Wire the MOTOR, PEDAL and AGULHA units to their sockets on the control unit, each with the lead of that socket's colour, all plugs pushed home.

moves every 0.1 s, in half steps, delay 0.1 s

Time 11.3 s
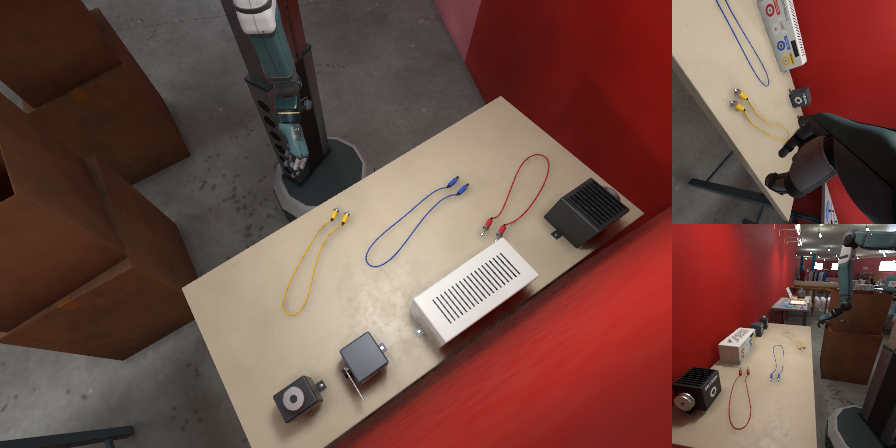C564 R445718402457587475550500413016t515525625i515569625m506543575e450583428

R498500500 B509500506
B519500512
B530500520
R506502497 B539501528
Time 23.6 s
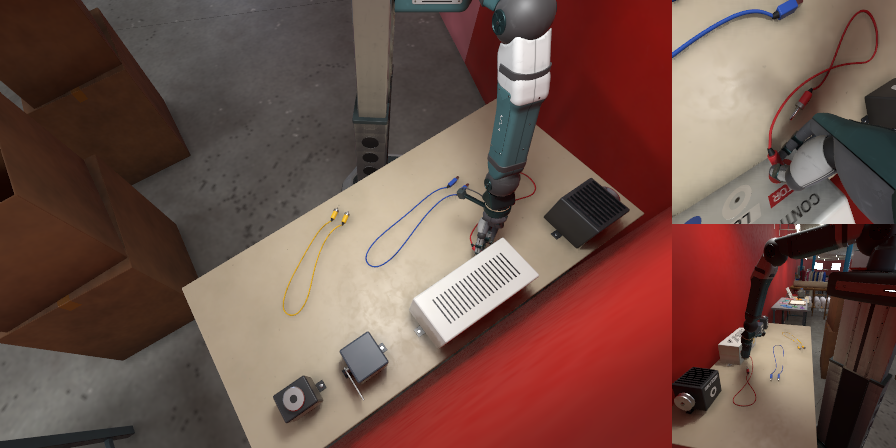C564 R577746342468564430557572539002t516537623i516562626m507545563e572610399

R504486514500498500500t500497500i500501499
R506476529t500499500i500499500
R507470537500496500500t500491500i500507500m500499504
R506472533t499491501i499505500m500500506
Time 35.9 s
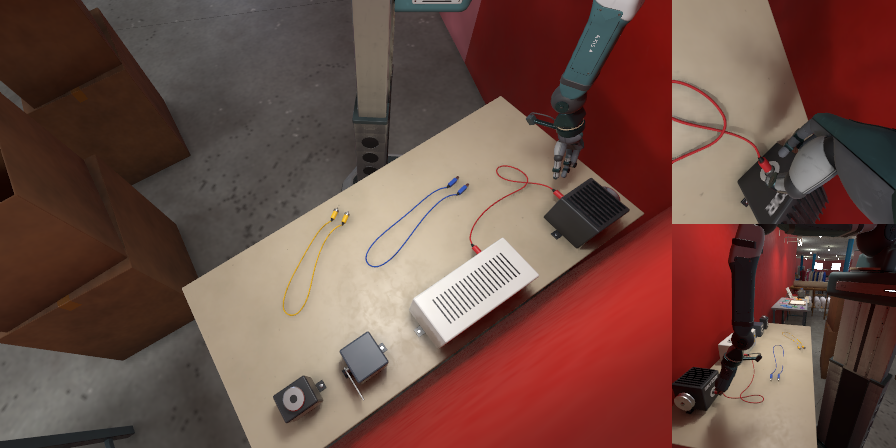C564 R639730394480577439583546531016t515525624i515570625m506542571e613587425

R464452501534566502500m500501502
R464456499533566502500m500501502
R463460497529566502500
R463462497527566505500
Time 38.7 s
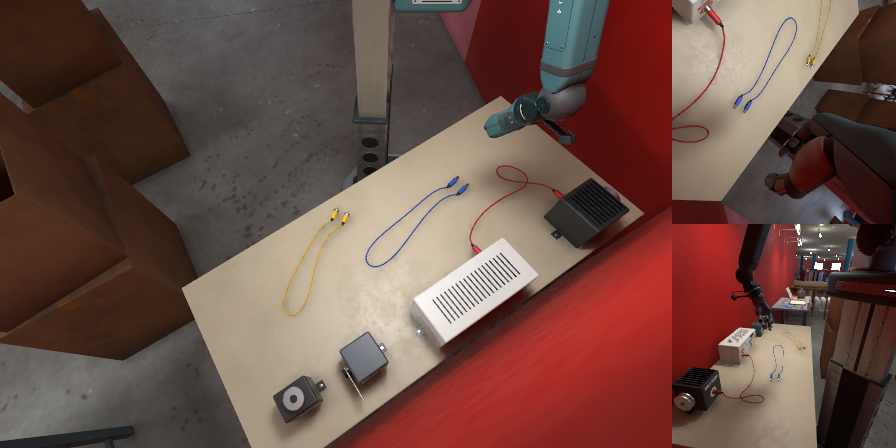C564 R587681402541564564414550505017t515525624i515569625m506544574e574554412

R465466509512554545500
R465464509512552547500
R465462509510550549500
R465462509510546549500
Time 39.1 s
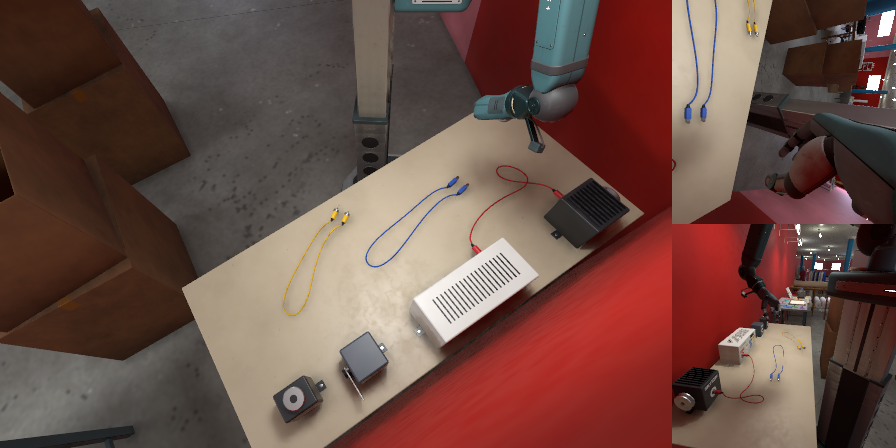C564 R578673403541575551413515548017t515525624i515569625m506544574e569552412

R465464509512542545500
R469470506508532533500
R474476503505522522500
R484486504503510510500
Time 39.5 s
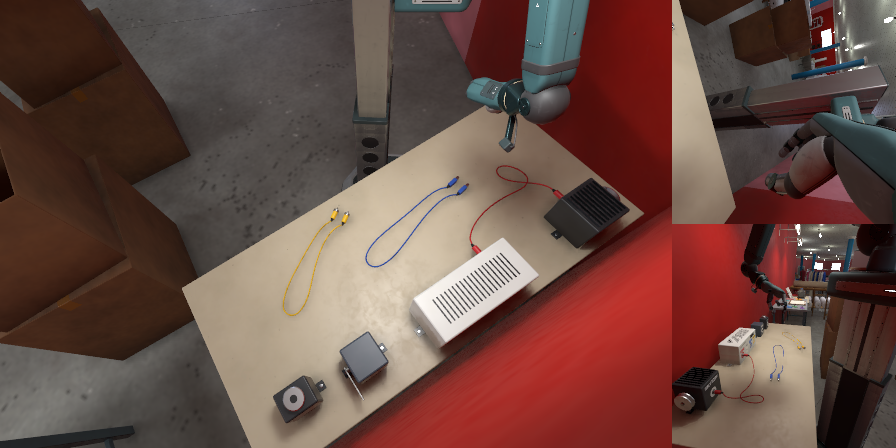C564 R570666404532583545429489570017t515525624i515569625m506544574e565551412

R494496503502504504500
hold
hold
R502500500
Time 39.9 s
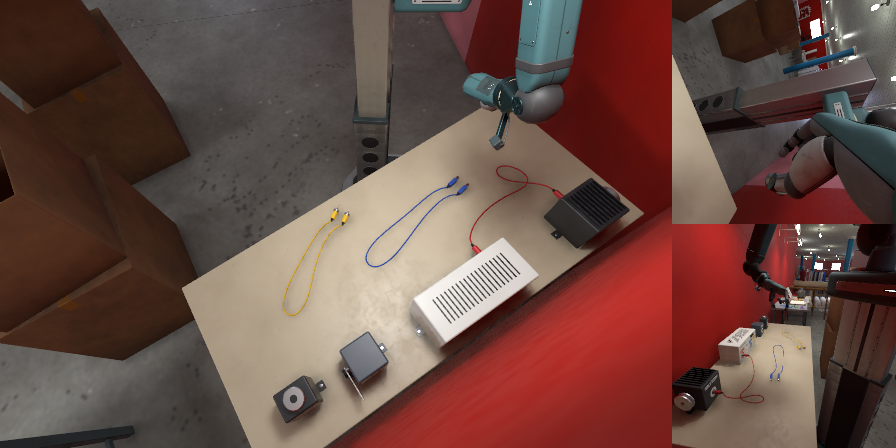C564 R569665404531584545432486572017t515525624i515569625m506544574e564551412

R502504500
R500512500e500512500
R500520500e500520502
R500528500e500528502
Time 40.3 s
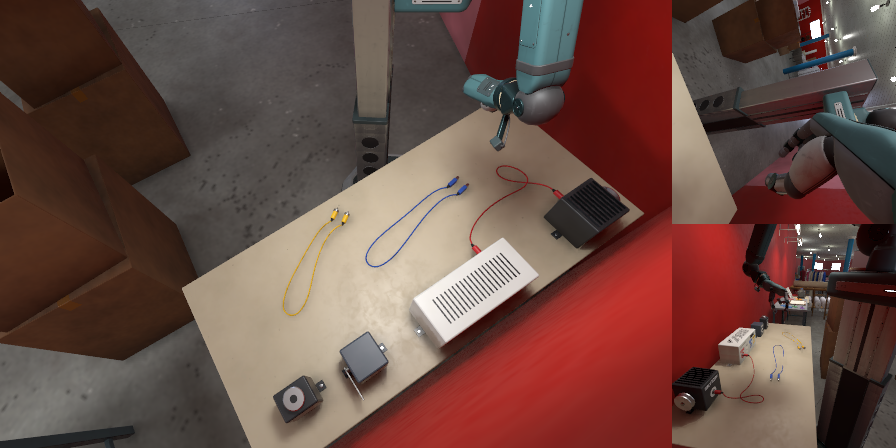C564 R569666404531584546432486572017t515525624i515569625m506544574e564552412

R500536500e500536500
R500544500e500544498
R500550500e502548498
R500552500e501548496
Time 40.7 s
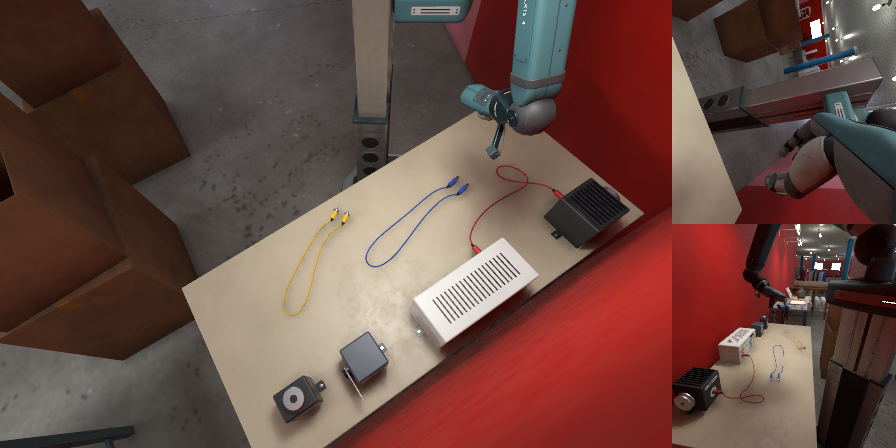C564 R569674404531583546432486572017t515525624i515569625m506544574e564559412

R500546500e500544498
R500540500e500540500
R500538500e500538502
R500540500e500540502
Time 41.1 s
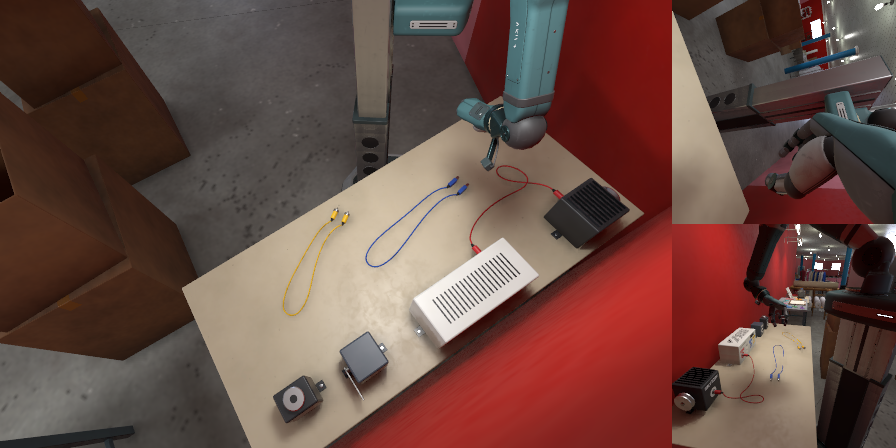C564 R569684404531583546432486572017t515525624i515569625m506544574e565569411

R500542500e500542502
R500544500e500544500
R500542502e500542500
R500540500e500540502
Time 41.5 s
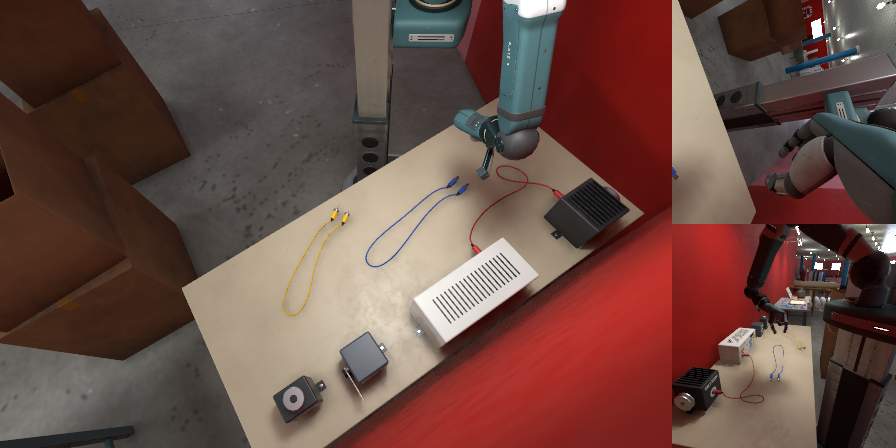C564 R569694404531583546432486572017t515525624i515569625m506544574e565580411

R500542500e500542502
R500546500e500546500
R500548500e500546500
R500548500e500546500
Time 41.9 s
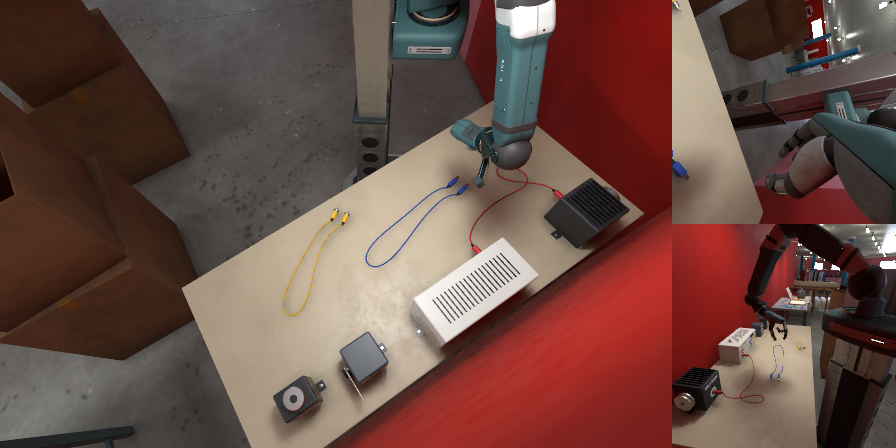C564 R569703404531583546432486572017t515525624i515569625m506544574e565589411

R500542500e500544502
R500542500e500544502
R500548500e500546500
R500548500e502548498
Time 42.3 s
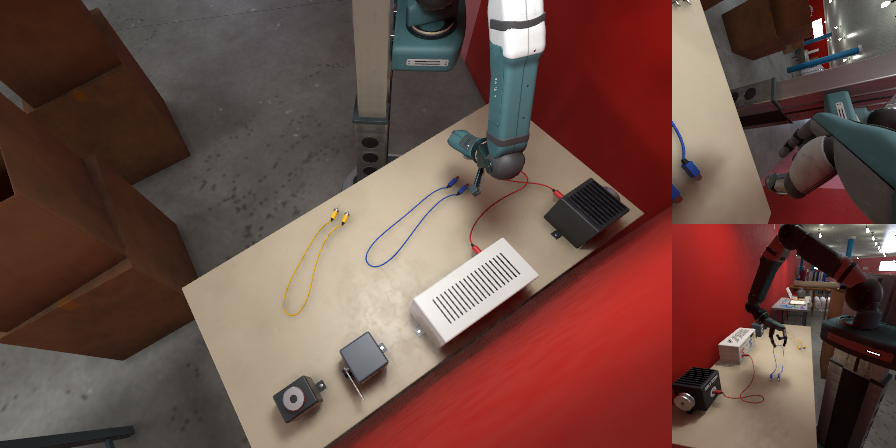C564 R569711404531584546432486572017t515525624i515569625m506544574e564596411

R500542500e500542500
R500540500e500540502
R500542502e500542500
R500542500e500542500
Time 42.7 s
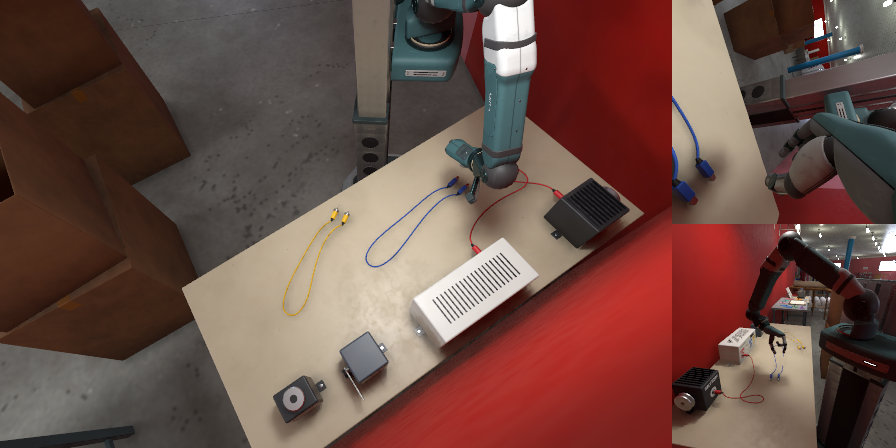C564 R569722404531584546432486572017t515525624i515569625m506544574e564608411

R500540500e500540500
R500542500e500542500
R500542500e500542500
R500540500e500542502
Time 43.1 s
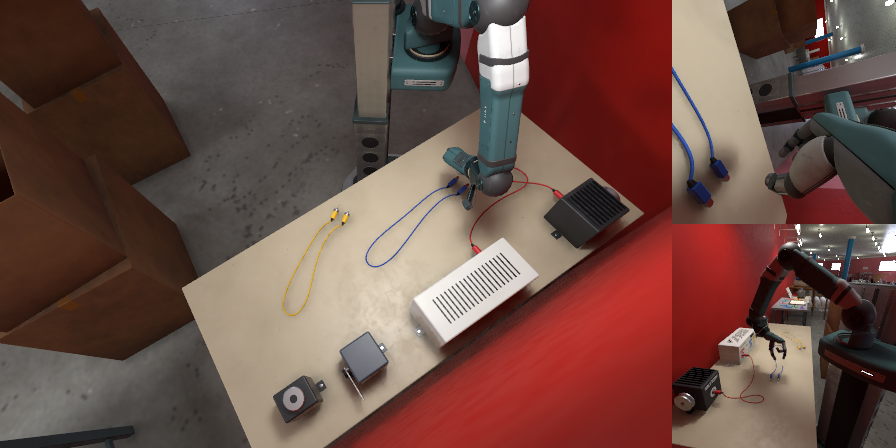C564 R569731404531583546432486572017t515525624i515569625m506544574e564617411

R500536500e501538504
R500532500e499534506
R500524500e501526504
R500514500e500516502
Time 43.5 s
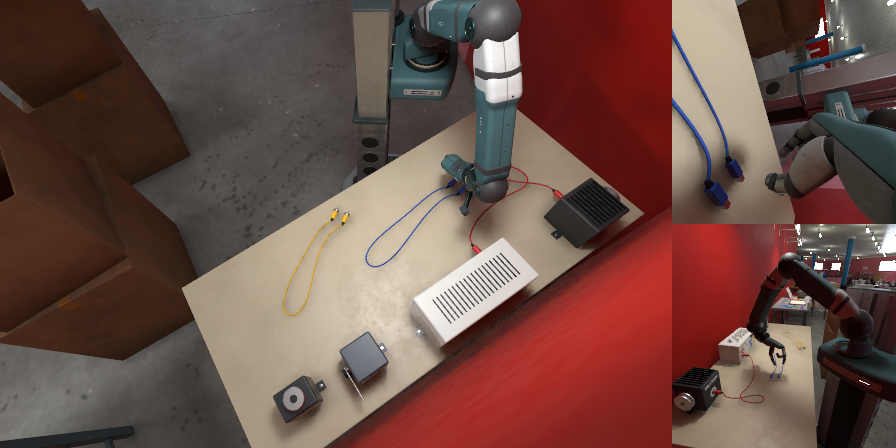C564 R569737404531584545432486572017t515525624i515569625m506544574e564623412

R500506500
hold
hold
hold
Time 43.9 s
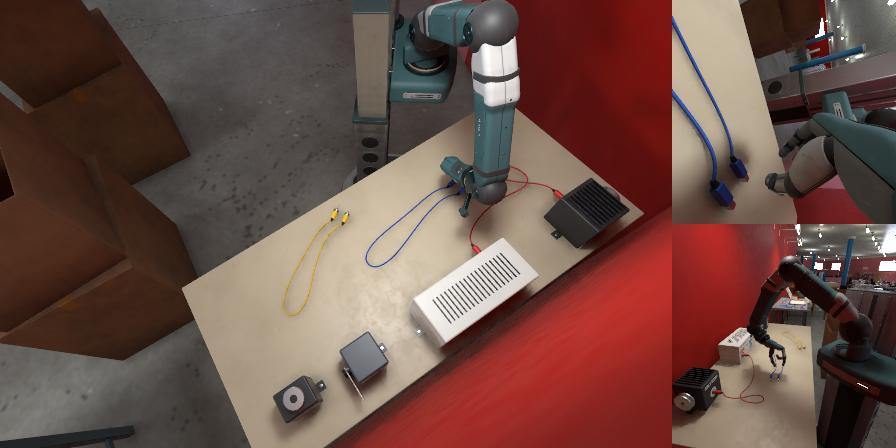C564 R569739404531583546432486572017t515525624i515569625m506544574e564625412

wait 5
R502524500i500499500
R502548500t500504500i500495499m500500499
R502566502500498500500t500502500i500498500m501500500
R504568503t500503499i500496499m500500499
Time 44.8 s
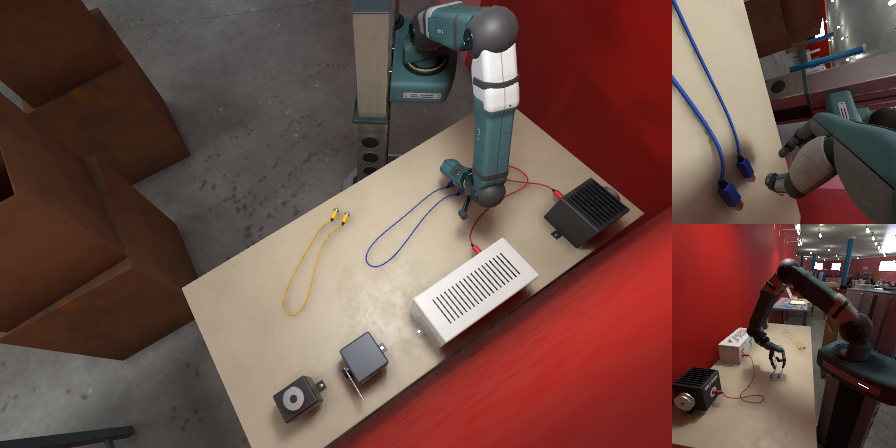C564 R569746404531583546432486572014t515526624i515567625m506544574e565631408

R505558505t500499500i500501500m500500501
R505540507500498500500
R502520504t500499501
R502508502
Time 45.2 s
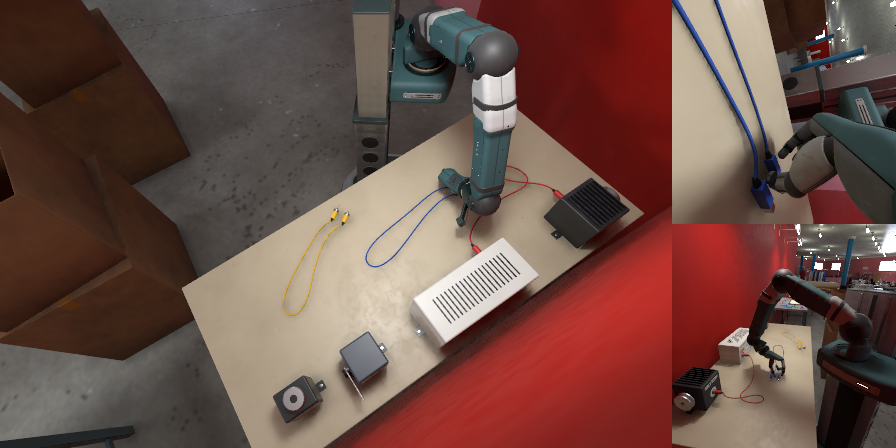C564 R570756405530583547430486570013t515527624i516567625m506543574e567637405

R500502500498500500500
R500502502t501503500i499497500
Rt501504500
Ri500496500
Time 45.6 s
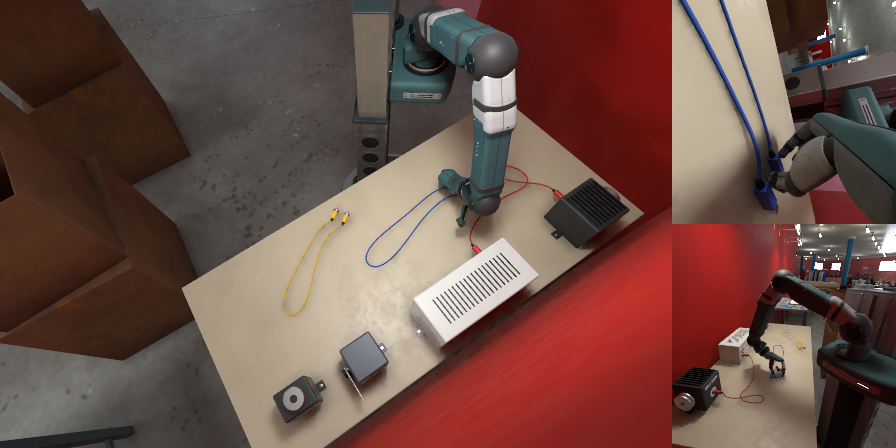C564 R570756405530584546430487571012t514528624i515566625m506543575e567637405

Rt502504500i501496500
Rt502504500i501496500
Ri500496500
Rt502504500i500496500
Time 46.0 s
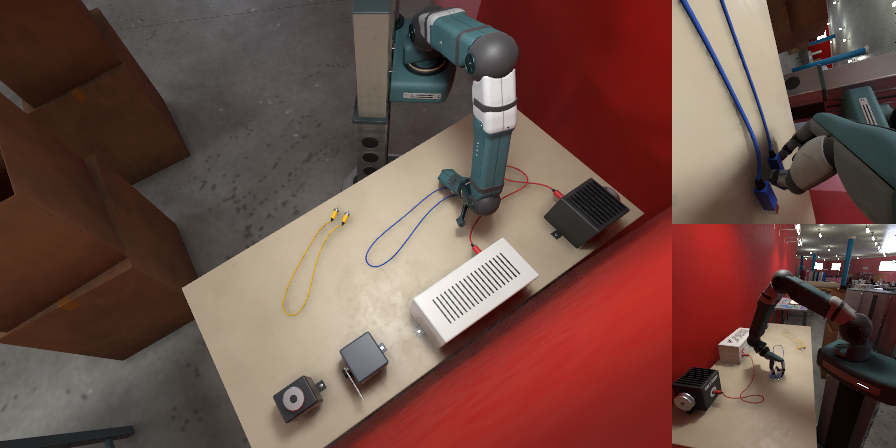C564 R570756405530584546430487571005t514532624i516562625m506543575e567637405

Rt501504500i500496500
Ri500496500
Rt501502499i500498499
Rt502506498i501494498m500500498
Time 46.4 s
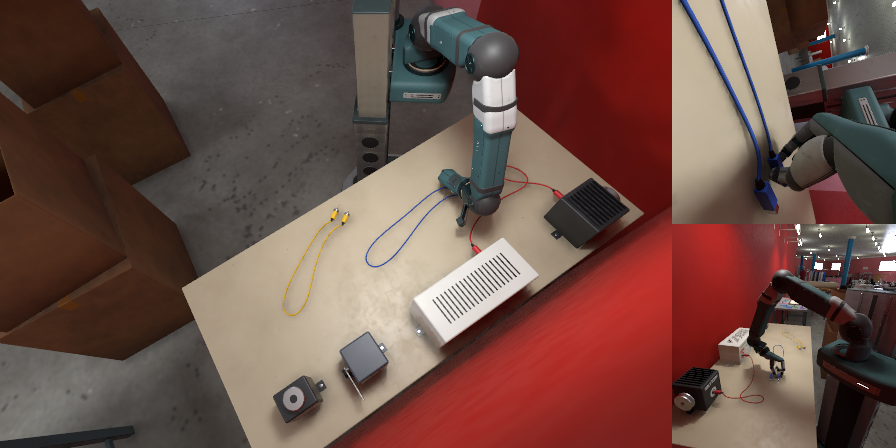C564 R570756405530584546430486571002t514534624i516559626m506543575e567637405

Rt503511496i502490496m500500497
Rt502508498i501493498
Rt502504499i501497499m500500497
Ri500497499m500500497
Rm500500497
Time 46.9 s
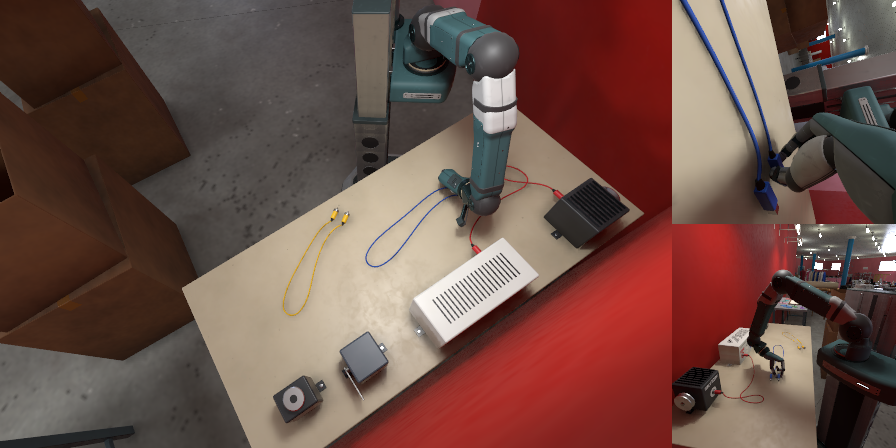C564 R570757405530584546430486571001t514535624i516558625m506544571e567637405

Rt501503499m500500497
R500498498
R490482487500504500500m500500497
R476466473499508496500
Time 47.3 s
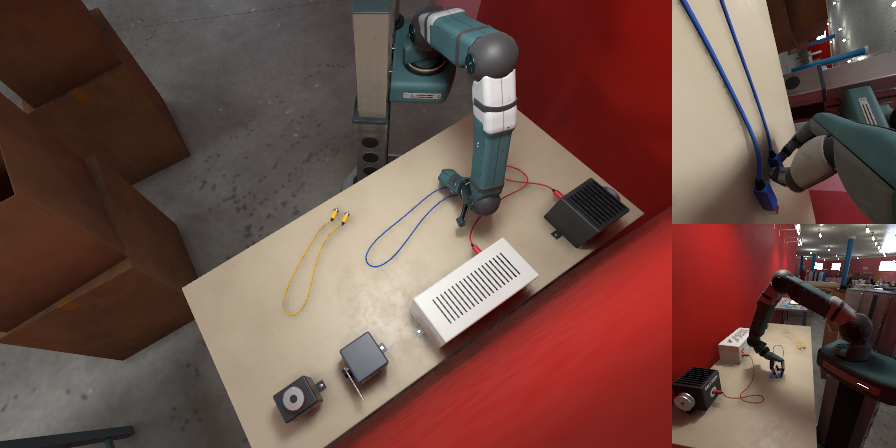C564 R570756405530584546430486571002t514534624i516559625m507544568e567637405

R451460448495508480500
R430464428489502465500
R428474423483490450500
R437484432477476445500t501506499i501495499
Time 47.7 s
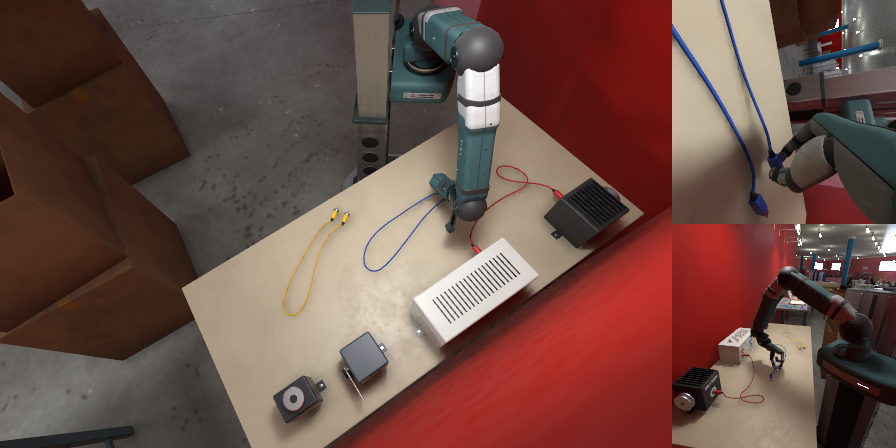C564 R559748393546579541432502573002t514534624i516559625m507544566e552633406

R446490440473466445500t501507498i501494498m500501499
R450494444469460448500t501508498i501492498m500501498
R455496445468454452500t501509498i501491497m500501498
R459496447468452456500t501510497i502490496m500500498
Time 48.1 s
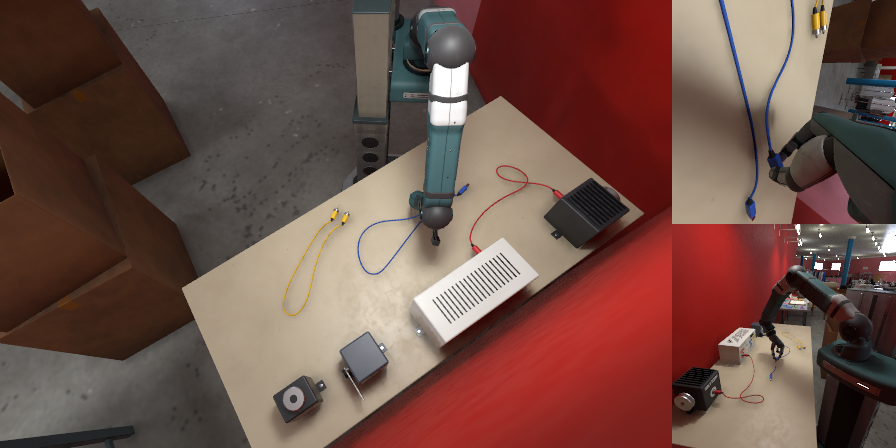C564 R548746380564564542425543550002t515535624i516558625m507545565e542632407

R463496450469448462500
R464496452469446466500
R466496452468444468500
R466498454468440472500t501510497
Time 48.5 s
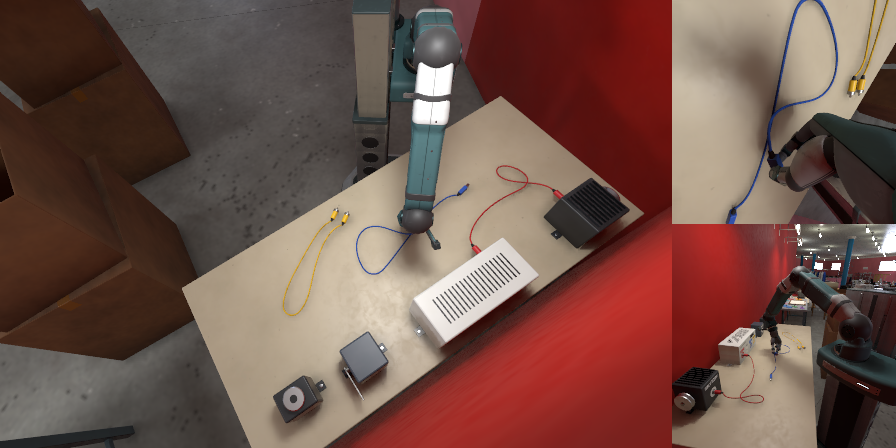C564 R541745371564557552428568515001t515535624i517558625m507545563e538632407

R468496454469438476500
R470496455471438478500
R470496457471436482500
R471496459472436485500
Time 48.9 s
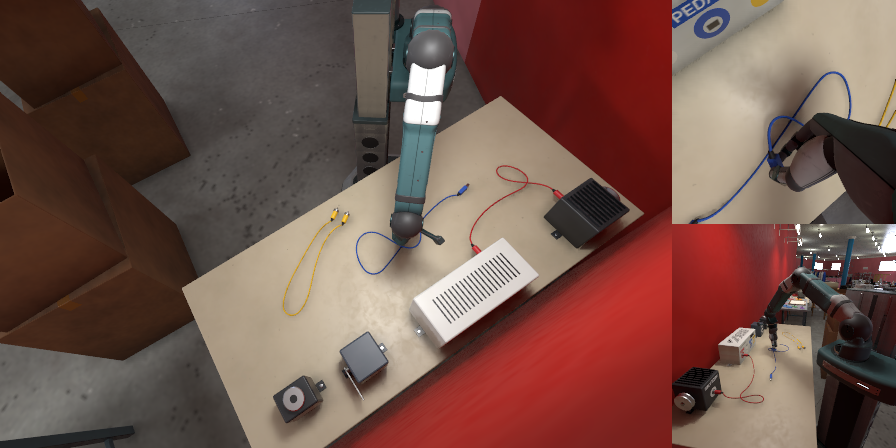C564 R534744362549558565446579470001t514535624i517558625m507545563e535634407

R473496459472434487500
R475496461475434491500
R475496461475432493500
R475496463475432497500
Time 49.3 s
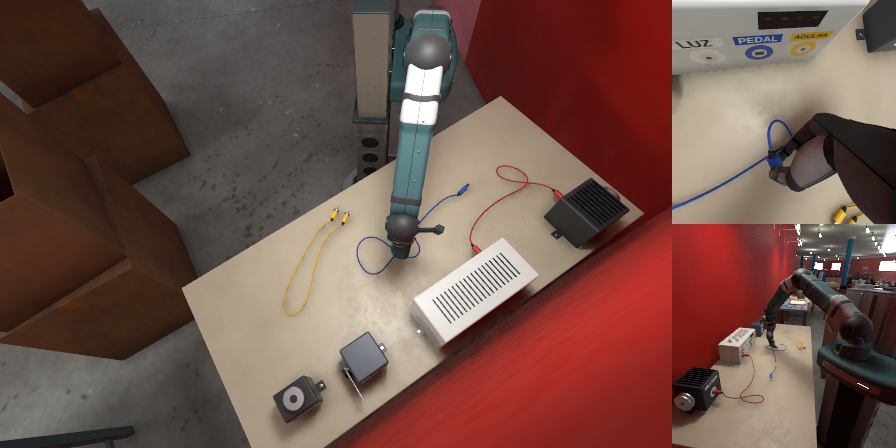C564 R526744352519569570481572434001t514535624i517558625m507545563e534635407

R475496463476432499500
R475496465476432501500
R476498467478430505500
R476498467479430507500
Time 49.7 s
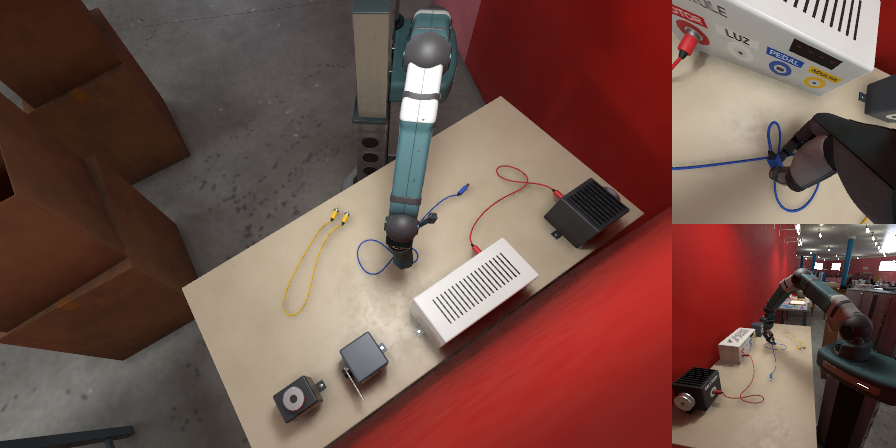C564 R521743345490579560513561422001t514535624i517558625m507545563e534634407

R476498467479432511500
R476500467477432513500
R474500469480432517500
R474500469480432519500
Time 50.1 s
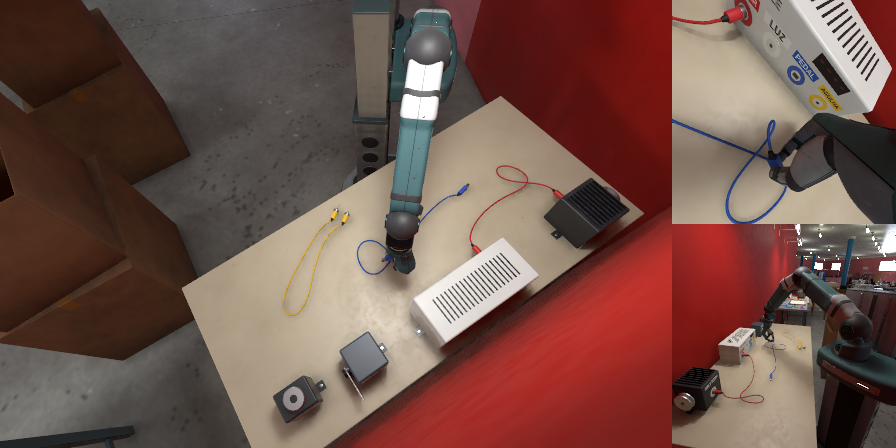C564 R514743336457585531551551431001t514535624i517558625m507545563e534632408

R472502467480434521500
R472504467481434525500t501507498i500494498
R470504468482436529500t501508498i500493498
R470504468484436530500t501504499i500496499
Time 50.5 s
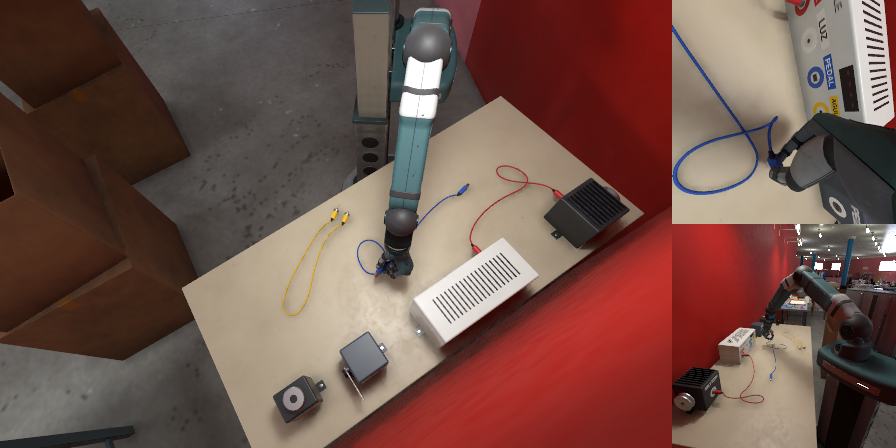C564 R507744328437578494571553454001t514535624i516558625m507545563e533631408

R468504468484438534500i501496499m500500501
R467506466485438536500m500500502
R465508464485440540500
R465508464487442542500t500506498i500494498
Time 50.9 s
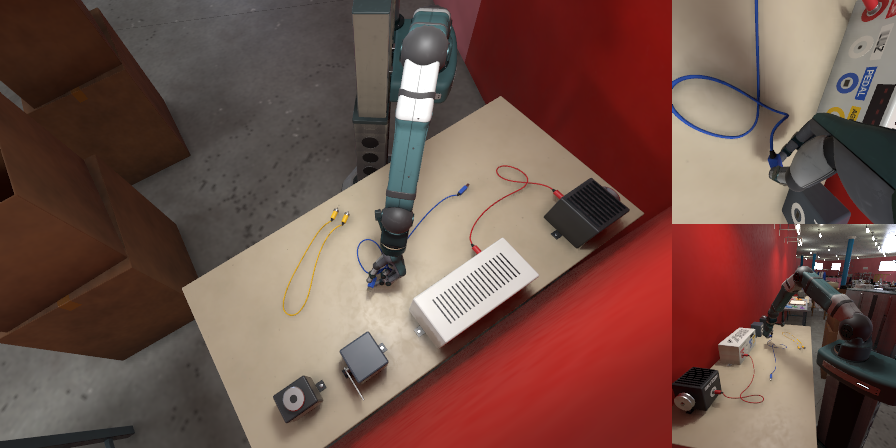C564 R500744319432558456571568480002t515535624i516559625m507545564e532633408

R463508462488444544500t501507498i501493498m500500499
R460510459488446548500t501508498i501492498
R458510455488448550500t501509497i502491497
R457512451491450552500t501511497i501490497m500500499
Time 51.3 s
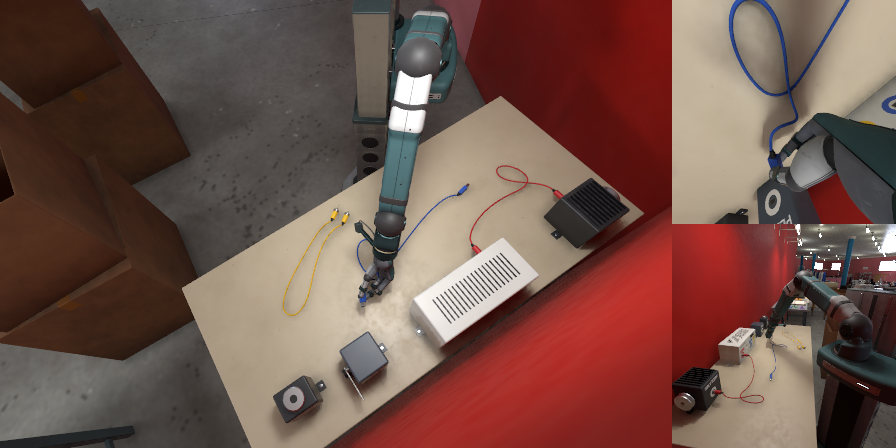C564 R493745309441532426550587498002t514535624i516558625m507545564e528640405

R454514443491454554500
R453516435492462549500i501490497
R464516440496476533500
R479516450498490514500
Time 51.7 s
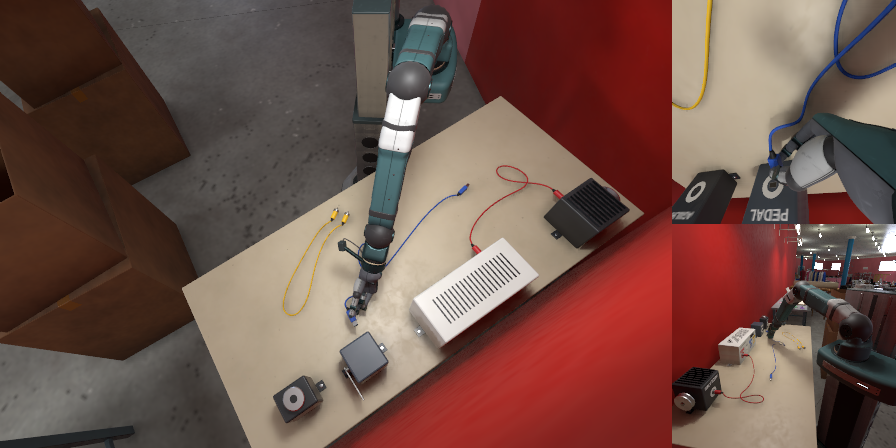C564 R485747298457511410519598503001t514535624i516558625m507545563e525650403

R492508473
R499502490
Rt501509497i502491497
Rt501505498i501495498
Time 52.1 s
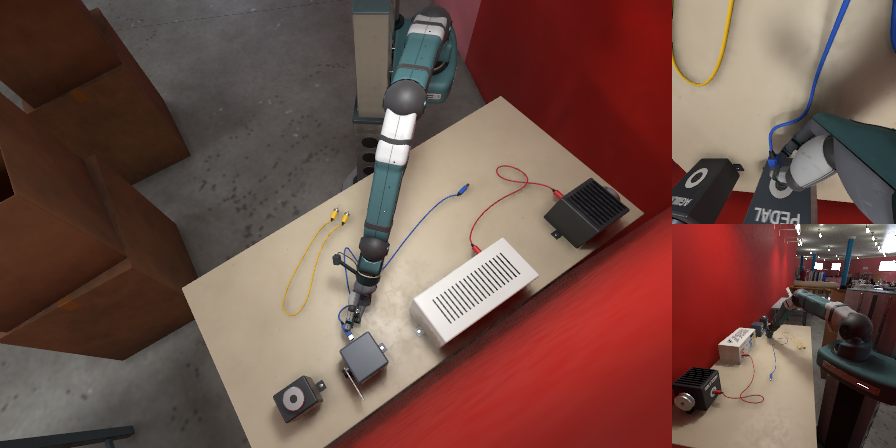C564 R483748291461507408513599502001t514535624i516558625m507545563e524659401

Rt501504499i501496499m500500501
Rm500500502
hold
hold
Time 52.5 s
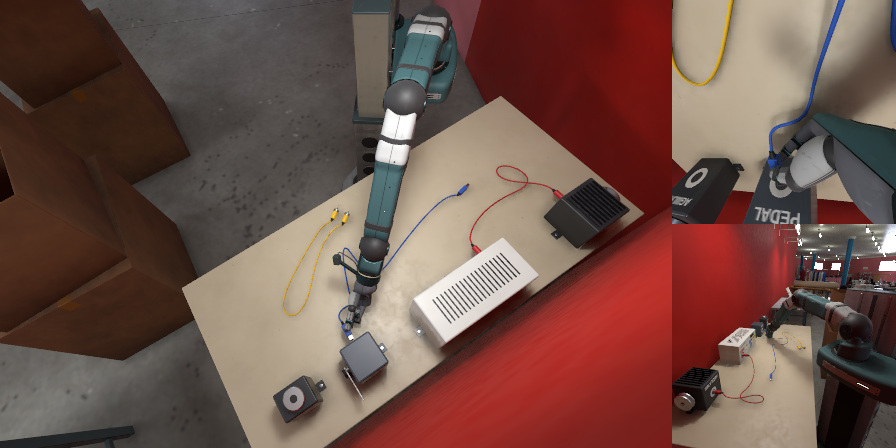C564 R483748291461507408513599502002t514535624i516559626m507545565e524659401

hold
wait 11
R505498491500498500500
R508496485
R510498483500498500500
